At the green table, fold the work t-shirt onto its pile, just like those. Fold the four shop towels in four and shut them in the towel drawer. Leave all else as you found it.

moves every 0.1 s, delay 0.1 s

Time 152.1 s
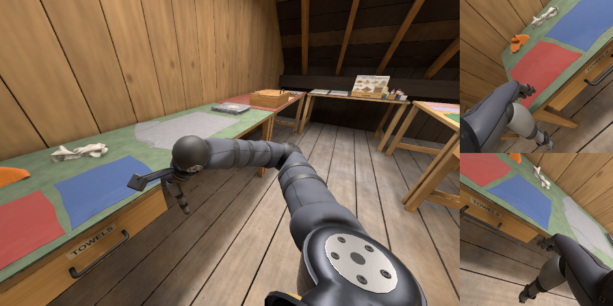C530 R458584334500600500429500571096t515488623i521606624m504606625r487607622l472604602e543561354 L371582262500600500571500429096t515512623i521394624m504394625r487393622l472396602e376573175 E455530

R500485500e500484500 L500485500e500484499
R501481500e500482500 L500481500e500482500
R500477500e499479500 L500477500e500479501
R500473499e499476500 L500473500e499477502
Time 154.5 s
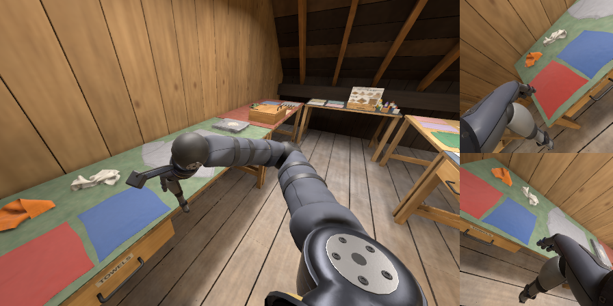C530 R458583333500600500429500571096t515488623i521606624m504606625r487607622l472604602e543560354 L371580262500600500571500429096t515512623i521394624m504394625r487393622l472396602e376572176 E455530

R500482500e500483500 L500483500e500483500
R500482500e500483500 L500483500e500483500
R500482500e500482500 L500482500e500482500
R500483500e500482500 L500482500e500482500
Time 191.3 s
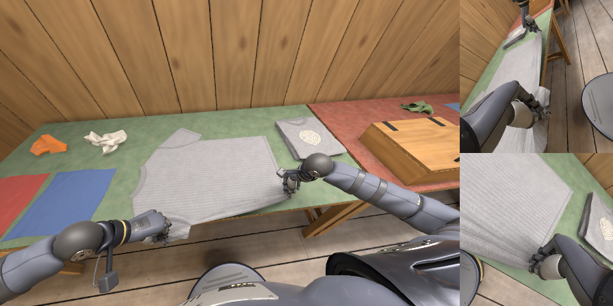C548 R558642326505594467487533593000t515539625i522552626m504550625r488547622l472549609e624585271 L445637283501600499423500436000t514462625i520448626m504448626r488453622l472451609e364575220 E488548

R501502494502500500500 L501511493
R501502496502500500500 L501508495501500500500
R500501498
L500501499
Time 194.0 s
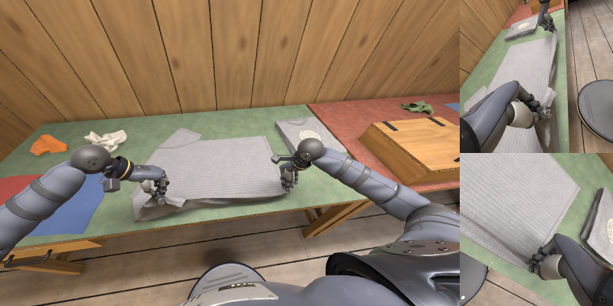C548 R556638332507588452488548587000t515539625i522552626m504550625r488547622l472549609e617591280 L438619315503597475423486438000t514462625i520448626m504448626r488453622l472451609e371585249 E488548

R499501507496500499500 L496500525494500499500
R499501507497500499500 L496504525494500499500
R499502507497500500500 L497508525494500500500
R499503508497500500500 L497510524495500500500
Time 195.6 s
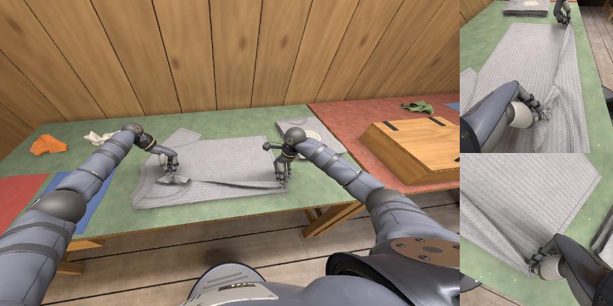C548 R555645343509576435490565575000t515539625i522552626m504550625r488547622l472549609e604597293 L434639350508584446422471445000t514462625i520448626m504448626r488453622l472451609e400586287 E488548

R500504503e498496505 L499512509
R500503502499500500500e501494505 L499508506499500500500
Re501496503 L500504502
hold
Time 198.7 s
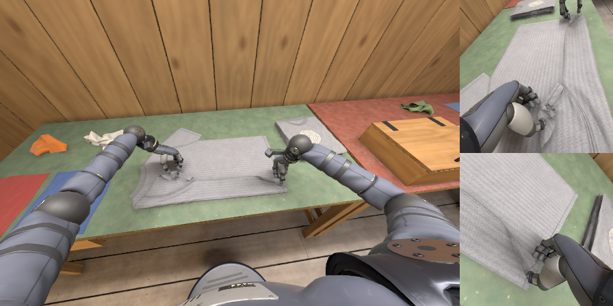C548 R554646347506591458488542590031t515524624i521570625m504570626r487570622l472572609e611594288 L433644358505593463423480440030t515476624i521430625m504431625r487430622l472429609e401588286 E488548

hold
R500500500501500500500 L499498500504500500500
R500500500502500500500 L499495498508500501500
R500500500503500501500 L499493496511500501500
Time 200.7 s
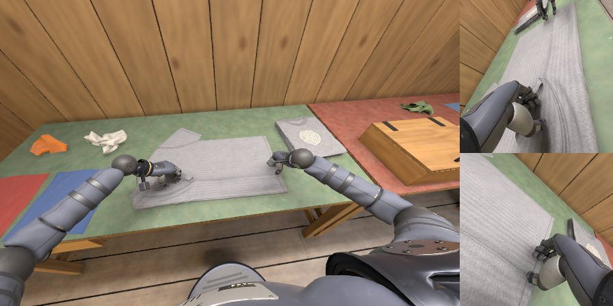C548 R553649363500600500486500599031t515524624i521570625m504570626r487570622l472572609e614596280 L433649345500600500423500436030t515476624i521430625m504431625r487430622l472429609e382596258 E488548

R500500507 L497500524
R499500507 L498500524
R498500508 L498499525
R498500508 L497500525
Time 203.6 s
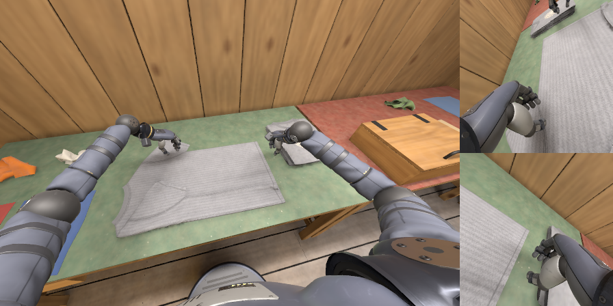C548 R552632378500600499486500599031t515524624i521570625m504570626r487570622l472572609e607594292 L430632376500600500423500436030t515476624i521430625m504431625r487430622l472429609e398585285 E488548

R500497496 B530499479
B514500490
R499497497 L498498496
hold
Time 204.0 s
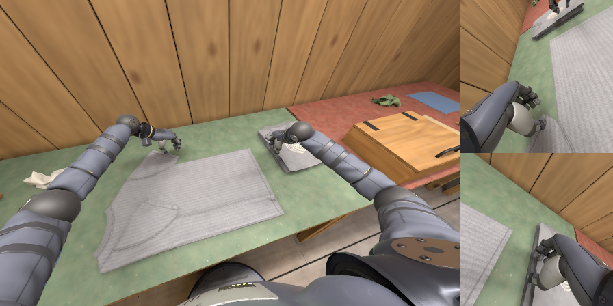C548 R551632377500600499486501599031t515524624i521570625m504570626r487570622l472572609e607594291 L430632376500600499423499436030t515476624i521430625m504431625r487430622l472429609e398584285 E488548

hold
hold
hold
hold
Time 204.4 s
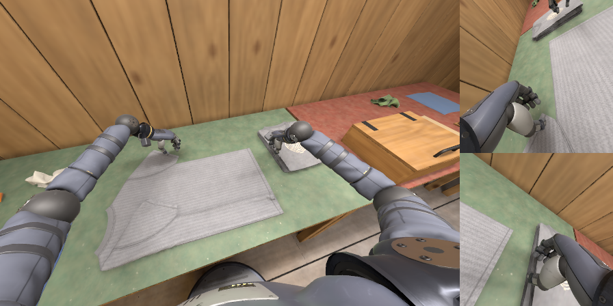C548 R551631378500600500486500599031t515524624i521570625m504570626r487570622l472572609e607594293 L430631377500600500423500436030t515476624i521430625m504431625r487430622l472429609e397585286 E488548

hold
hold
R499500500
R498500500500500502500
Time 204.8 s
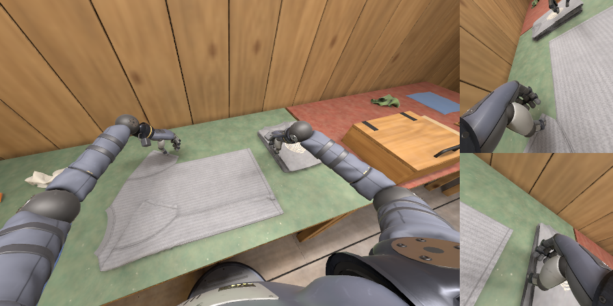C547 R551631378500600500486500599031t515524624i521570625m504570626r487570622l472572609e607594293 L430631377500600500423500436030t515476624i521430625m504431625r487430622l472429609e397585286 E488548

R495500498499501505500
R493499496499501508500e504497498
R489498495499501511500e506495497
R487498494498502513500e507494496
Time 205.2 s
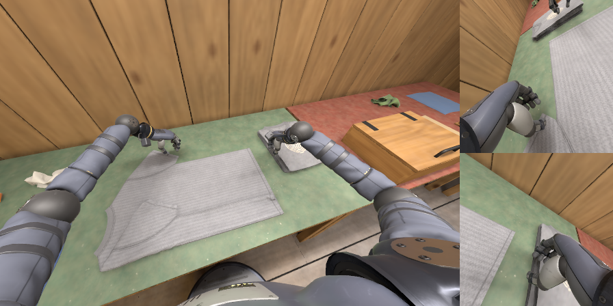C548 R549631377493600499487500599031t515524624i521570625m504570626r487570622l472572609e608594293 L430632376500600500423500436030t515476624i521430625m504431625r487430622l472429609e397585286 E488548

R485497493497503516500e507495495
R483495492496504519500e509494494
R482492490495506522500e510493494
R481488489493507525500e511492493
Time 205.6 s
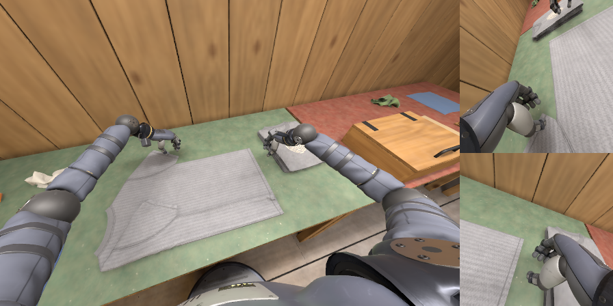C548 R542630374471595496491502600031t515524624i521570625m504570626r487570622l472572609e611591291 L430632376500600500423500436030t515476624i521430625m504431625r487430622l472429609e397585286 E488548

R481484489492508528500e511491492
R482481489490509530500e512489491
R484477490488511532500e512488491
R487473492486513534500e512487491
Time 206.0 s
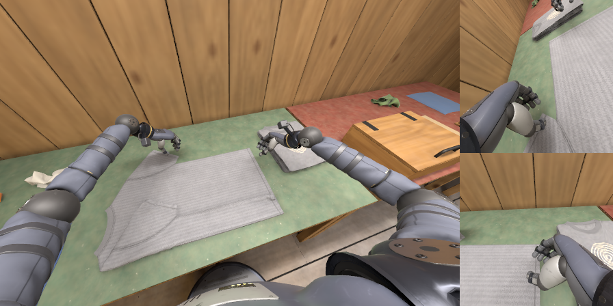C548 R532623370435576491500512599031t515524624i521570625m504570626r488570622l472572609e616587287 L430631376500600500423500436030t515476624i521430625m504431625r487430622l472429609e397585286 E488548

R492469495484515535500e513486490
R498466498483517537500e513485489
R504464502481519538500e513484489
R512465507479521539500e512482490
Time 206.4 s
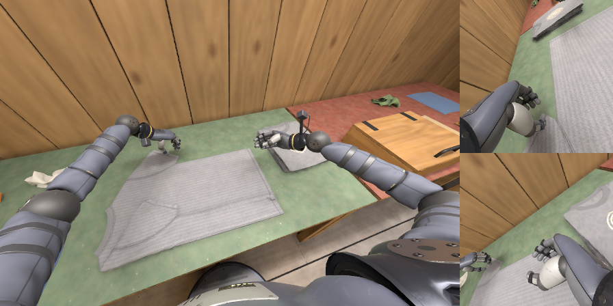C548 R527608368405532497509536593031t515524624i521570625m504570626r488570622l472572609e621582283 L430632376500600500423500436030t515476624i521430625m504431625r487430622l472429609e397585286 E488548

R521467512477524541500e512481489
R530470516476526542500e511481489
R538475520475528544500
R541481525473529549500
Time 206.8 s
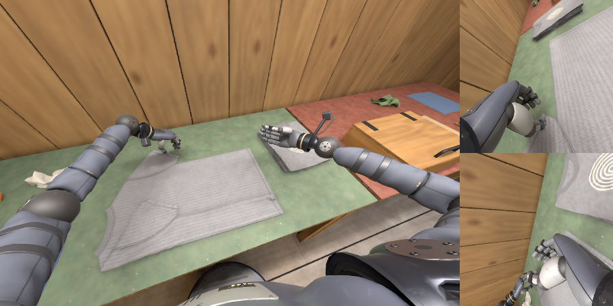C548 R538591375411472535504573568031t515524624i521570625m504570626r488570622l472572609e627572278 L430632376500600500423500436030t515476624i521430625m504431625r487430622l472429609e397585286 E488548

R534487530472528557500
R515494533473522562500e485532511
R496499532477515562500e475543519
R483503529479510560500e467547521
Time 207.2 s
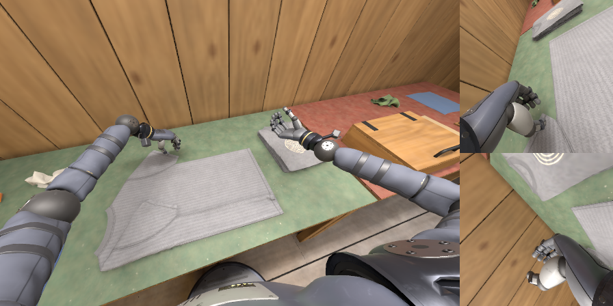C547 R551585387462444574464582544031t515524624i521570625m504570626r488570622l472572609e624577279 L430632377500600500423500436030t515476624i521430625m504431625r487430622l472429609e397585286 E488548

R476506526480507558500e462546520
R472508522480505558500e458542520
R467510519479503558500e455538519
R462512517479501557500e452534517
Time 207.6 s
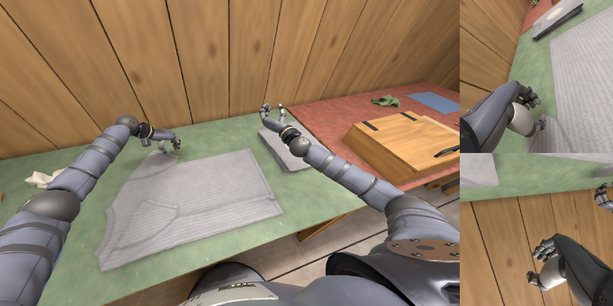C548 R545588399517462591413537532031t515524624i521570625m504570626r488570622l472572609e609596288 L430632376500600500423500436030t515476624i521430625m504431625r487430622l472429609e397585286 E488548

R457511514479501556500e450529516
R454511511477502556500e449524515
R454511510475503558500e450517516
R460513509471506557500e456509517
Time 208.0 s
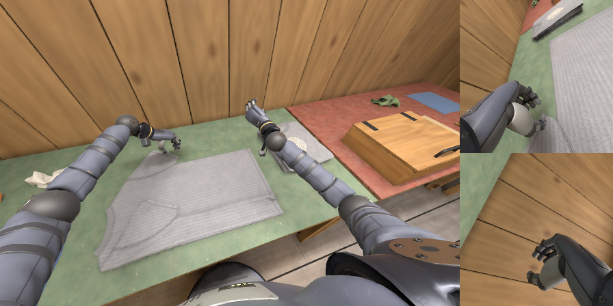C548 R528595406530515594411469534031t515524624i521570625m504570626r488570622l472572609e588609295 L430632376500600500423500436030t515476624i521430625m504431625r487430622l472429609e397585286 E488548

R471518507468508548500e469500517
R484524502468507535500e484493516
R495529498470506523500e497489513
R502530494473505514500e505487511
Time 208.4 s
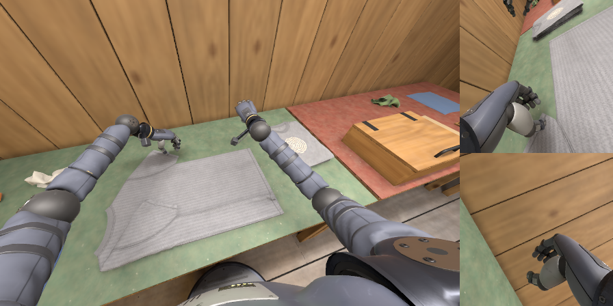C548 R514606408507573568454442567031t515524624i521570625m504570626r488570622l472572609e574609303 L430631376500600500423500436030t515476624i521430625m504431625r487430622l472429609e397585286 E488548

R508530491475504508500e509487509
R511529489477503504500e511488508
R512526488479503502500e512488507
R512522487481503501500e511488506
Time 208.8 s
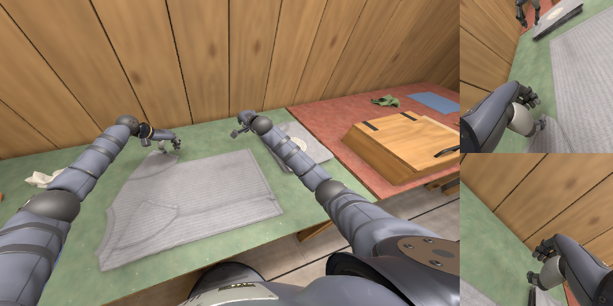C548 R516620403501593538464465586031t515524624i521570625m504570626r488570622l472572609e578604307 L430632376500600500423500436030t515476624i521430625m504431625r487430622l472429609e397585286 E488548

R512519487483502501500e510489504
R511516487484502501500e509491503
R510513488486502501500e508492503
R509509489489502501500e507493503
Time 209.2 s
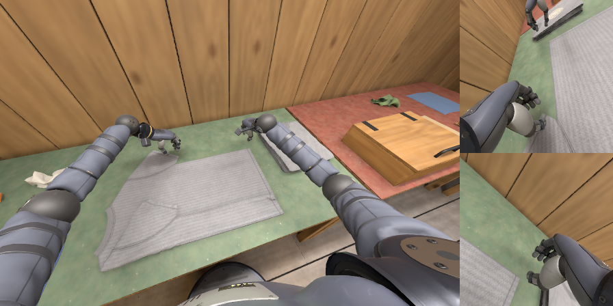C548 R521628397501599516467485593031t515524624i521570625m504570626r488570622l472572609e581601308 L430632377500600500423500436030t515476624i521430625m504431625r487430622l472429609e397585286 E488548

R507507491491502500500e505495502
R505505493493501500500e503496502
R504504495495500500500
R503502497497500500500
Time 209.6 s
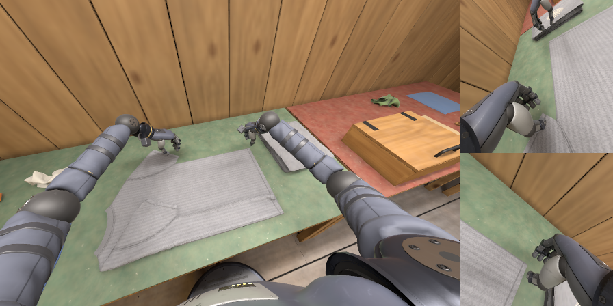C548 R524631392500600502470498595031t515524624i521570625m504570626r487570622l472572609e584598309 L430631376500600500423500436030t515476624i521430625m504431625r487430622l472429609e397585286 E488548

hold
hold
L499500500
L495500501500497500500
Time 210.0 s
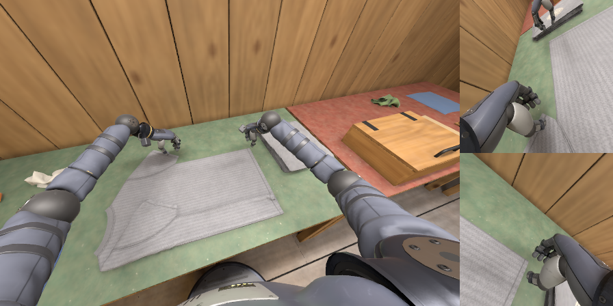C548 R524632392500600500470500595031t515524624i521570625m504570626r488570622l472572609e584598309 L430631376500600500423500436030t515476624i521430625m504431625r487430622l472429609e397585286 E488548

L489500503500493500500
R499501500 L483501505500488500500
R499502500 L479503506500486500500
R499503500 L477504507500485500500
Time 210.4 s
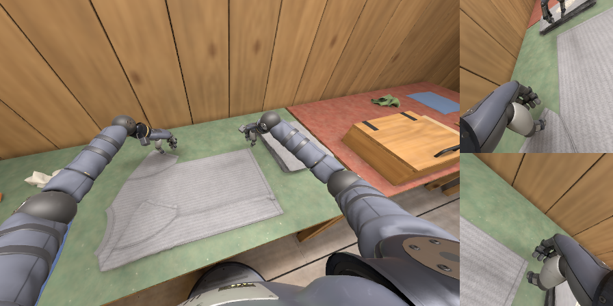C548 R524632392500600500470500595031t515524624i521570625m504570626r488570622l472572609e584598309 L424632378500600500432500427030t515476624i521430625m504431625r487430622l472429609e396585285 E488548

R500504501 L477505508501484500500
R500506501 L477506508501484500500
R500507501 L477508507500485500500
R499508501 L477509507500485500500
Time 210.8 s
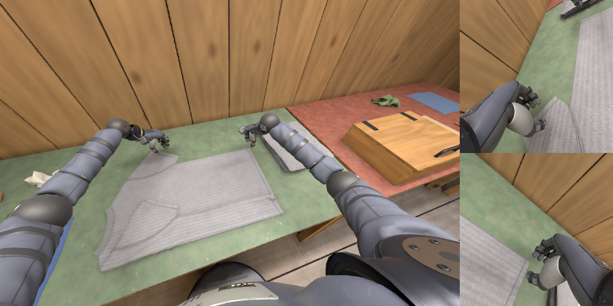C548 R524634392500600500470500595031t515524624i521570625m504570626r487570622l472572609e583599309 L413635382500600500452500412030t515476624i521430625m504431625r487430622l472429609e394585283 E488548

R499509501 L478510508500485500500
R499511501 L478511508500485501500
R499513501 L478512509500485501500
R498516502 L478515509501485500500
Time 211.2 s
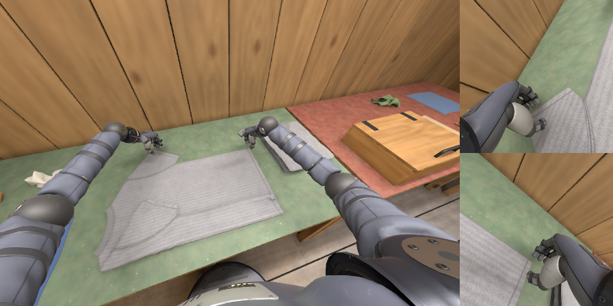C548 R524639393500600500470500595031t515524624i521570625m504570626r488570622l472572609e582600308 L404639385500600500473500404030t515476624i521430625m504431625r487430622l472429609e395585284 E488548

R497520502 L480518509501486500500
R498522502 L487521506500491501500
R499522501 L494520503500496501500
R500517500 L498517501
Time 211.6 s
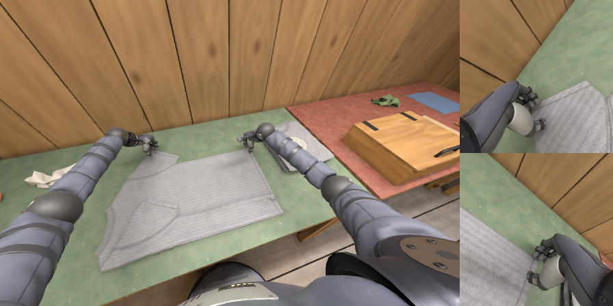C548 R523648394500600500470500595031t515524624i521570625m504570626r487570622l472572609e580603307 L398648388500600500487500401030t515476624i521430625m504431625r487430622l472429609e399586286 E488548

R500512499 L499512500
R500506500501500500500 L500506499500500500500
R500502500
hold
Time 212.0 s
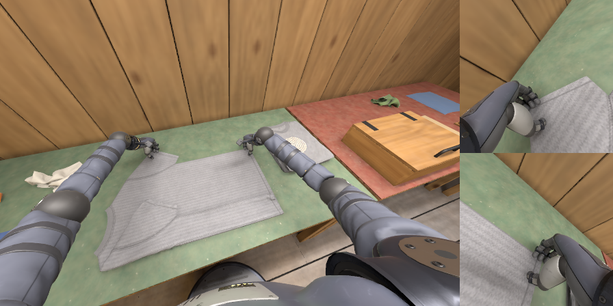C547 R523651394500600501470499595031t515524624i521570625m504569625r488570622l472572609e579604307 L398651388500600500487500401030t515476624i521430625m504431625r487430622l472429609e401587287 E488548

hold
hold
Rt501501500
hold
Rt501501501
Li500501500
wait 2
R501502499t501507500i500496501m500495500r500494500l500495500 L500501499t500495500i500504500m500504500r500506500l500505500
R501502497i500496500 L500501498
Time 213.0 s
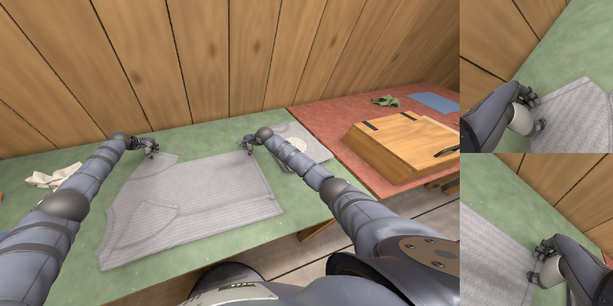C547 R523650394500600501470500595030t515524625i521570625m504570625r488570622l472571609e579604307 L398651388500600500487500401030t515476624i521431625m504431625r487430622l472429609e401587287 E488548

R501502497t500507499i500495500m500495500r500494500l500495500 L500501497i500504500m500504500r500506500l500505500
R501502497t500507499i500494500m500495500r500494499l500495500 L500502497t500496500i500504500m500504500r500506500l500505500
R502502497t500506499m500495500r500494500l500495500 L500502498t500496500i500504500m500504500r500506500l500505500
R502502497i500494500m500495500r500494500l500495500 L499501497i500504500m500504500r500506500l500505500
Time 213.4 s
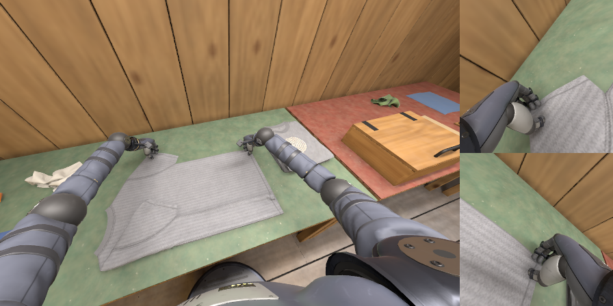C547 R523650392500600501470500595016t515532625i521563626m504563626r487562622l472565609e580604306 L398651387500600500487500401019t515470624i521436625m504436625r487438622l472436609e399588286 E488548

R501502497t500504500i500493500m500495500r500495500l501495500 L499501496t500496500i500504500m500505500r500506500l500505500
R501502497t500504500i500494500m500495500r500494500l501495500 L499502496t500496500i500504500r500506500l500504500
R501502496t500504500i500493500m500495500r500494500l500495500 L500502497t500496500i500505500m500505500r500506500l501505500
R502502496t500504500i500493499m500495500r500494500l500495500 L500501497t500496500i500505500m500505500r500506499l501505500
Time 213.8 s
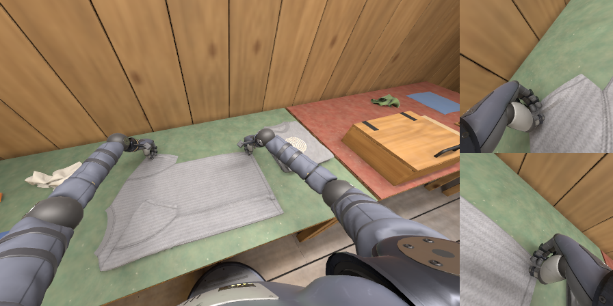C547 R523650391500600501470499595005t515537624i521556626m504557626r487555622l473558609e581604305 L397651385500600500487500401009t515465624i521441625m504441625r487446622l472441609e398589284 E488548

R502502497t500504500i500493499m500494500r500494500l500495500 Lt500496500i500505500m500505500r500506499l500505500
R501502498t500506500i500493499m500494500r500495500l500495500 L499502498t500496500i500505500m500505500r500505500l500504500
Rt500507499i500493498m500493499l500495500 Lt500495500i500506500m500505500r500503500l500505500
R501503498t501510497m500496498l500496500 Lt500495500i500506500m500505500l500504500
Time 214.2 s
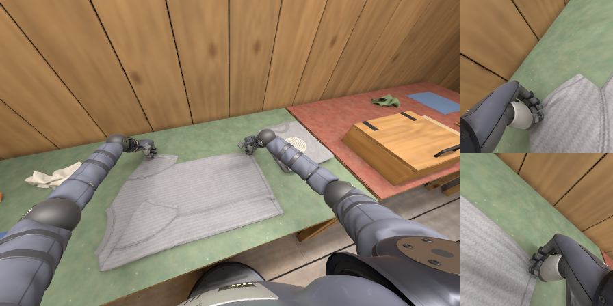C547 R524650390500600501470499595001t515537626i521552626m504553627r487548622l472552609e582604304 L397650385500600501487501401001t515462625i521445626m504447626r487452622l472447609e397589283 E488548

Rt502524491i498487495m501492496 Lt500493500i500507499m500506500
Rt504536484i497481492m501489494 Li500507498
R501503500t505539481i497479490m501488494 Lt501483494i499511496m500505497
Lt503470487i498517493m501509495
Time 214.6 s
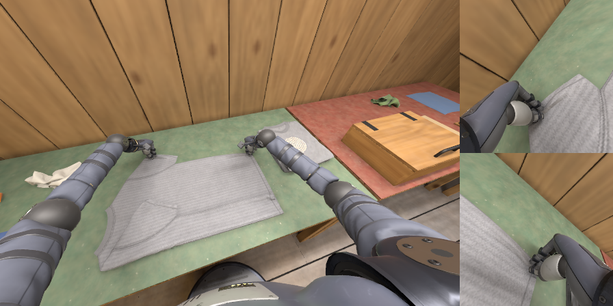C547 R524650390500600501470499595000t515537626i522551626m502552627r487547622l472549609e582605304 L397650385500600501487501401000t515461626i522448626m504450627r487453622l472451609e396589283 E488548

Ri497479490m503488494 Lt505461480i497523489m501511493
Rt504538481m503491495
Ri496477489
hold
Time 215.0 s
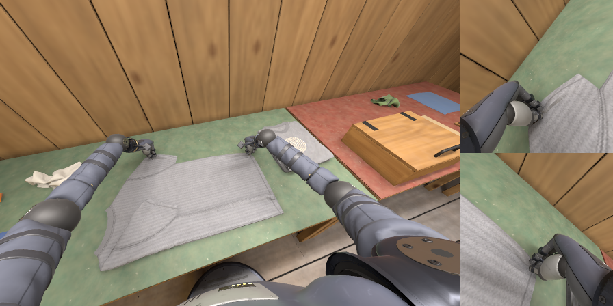C547 R524650390500600501470499595000t515539625i522552626m505549626r487547622l472549609e582605304 L397650385500600500487500401000t513460625i521448626m503450626r487453622l472451609e396589283 E488548

hold
R500500499500500500500 L501497498501500500500
R500497497501500501500t504537481i496477489 L502491494502500500500e486499488
R501494495503500501500 L503485490503500501500e480498483
R501490493504500501500 L504480487504500501500
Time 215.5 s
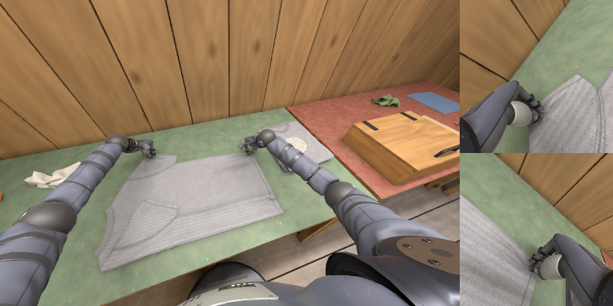C548 R524650389499600502470498595000t515539625i522552626m505550626r487547622l472549609e584605302 L398648382499600502487502401000t513460625i521448626m503450626r487453622l472451609e392589278 E488548

R501489493505500501500 L506478485504500501500
R502490493504500502500 L506478484504500501500
R502492494503500502500 L505480484504500501500
R501492494504500501500 L505480484503500501500
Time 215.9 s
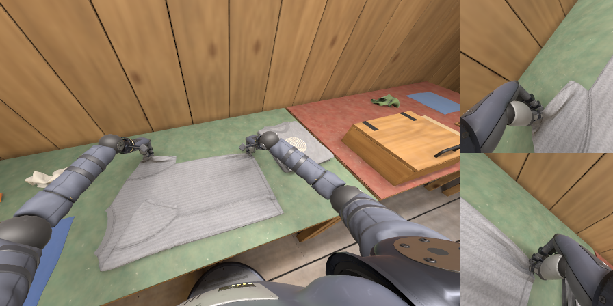C548 R524645386497600508470491595000t515539625i522552626m505550626r487547622l472549609e588605299 L400639376497600508487508401000t513460625i521448626m503450626r487453622l472451609e383589269 E488548

R501493494504500501500 L505481483503500501500
R501494494503500501500 L505483483503500501500
R501496496 L503489489
hold
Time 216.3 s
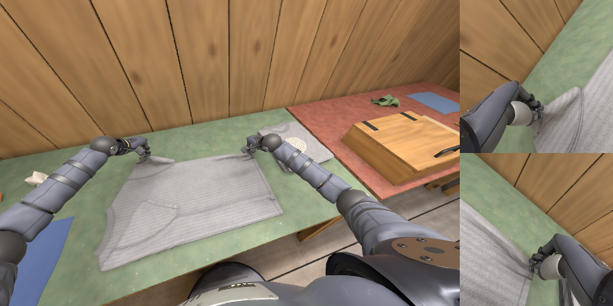C548 R525643384496599513470486594000t515539625i522552626m505550626r487547622l472549609e590606297 L402632370495599513487512402000t513460625i521448626m503450626r487453622l472451609e378588263 E488548

hold
hold
hold
hold
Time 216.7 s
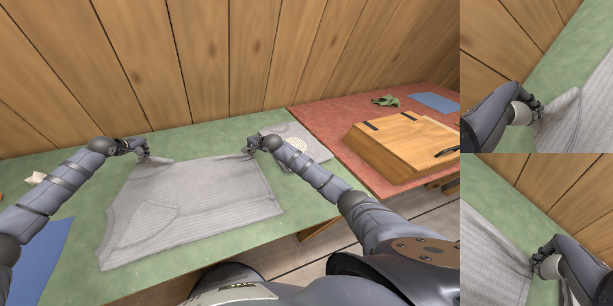C548 R525643384496599513470486594000t515539625i522552626m505550626r487547622l472549609e590606297 L402631369496599513487512402000t513460625i521448626m503450626r487453622l472451609e379588262 E488548

hold
hold
hold
R501497497502500501500e505498498 L502493492502500500500
R502494494503500501500 L505486484503500501500
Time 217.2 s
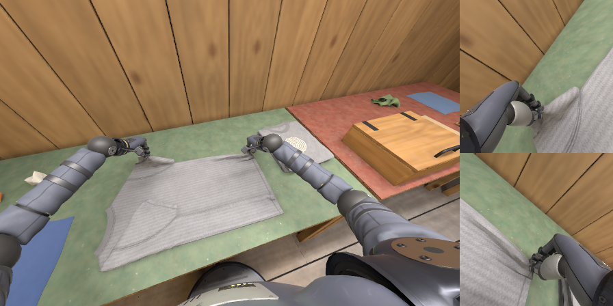C548 R525643384496599513470486594000t515539625i522552626m505550626r487547622l472549609e591606297 L402631369496599513487512402000t513460625i521448626m503450626r487453622l472451609e378587261 E488548

R503493492504500501500 L506483479504500501500
R502494492504500501500 L506484479504500501500
R502495493504500501500 L505485479504500501500
R502495493504500501500 L506486479503500501500
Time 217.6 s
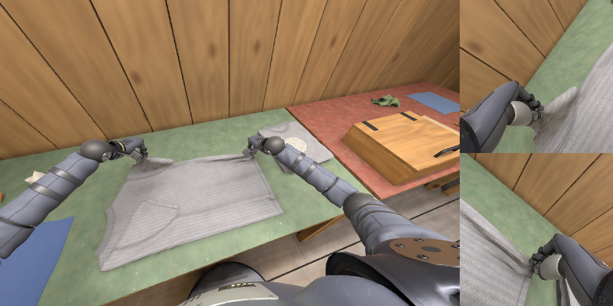C548 R526640382494598518470481594000t515539625i522552626m505550626r487547622l472549609e594606295 L404625362494598518487517402000t513460625i521448626m503450626r487453622l472451609e374586255 E488548

R502496491504500502500 L506487479503500501500
R502495491504500502500 L507487478504500501500
R503495491504500501500 L507487477505500502500
R502495491505500501500 L507488477505501502500
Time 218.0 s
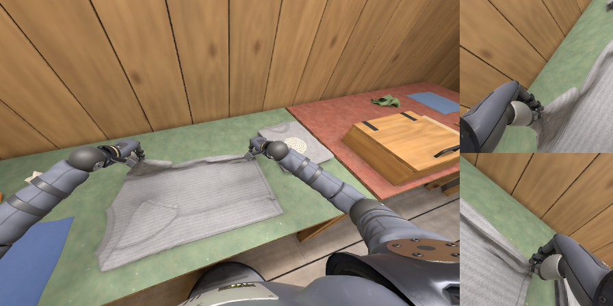C548 R526638378492597524471475592000t515539625i522552626m505550626r487547622l472549609e597607290 L406619353493597524487523403000t513460625i521448626m503450626r487453622l472451609e370584247 E488548

R502497490505500502500 L506490477504501501500
R503497490505500502500 L507492477504500501500
R503498490505500502500 L507495476505500502500
R503499489505500501500 L507498475506500502500e493490477
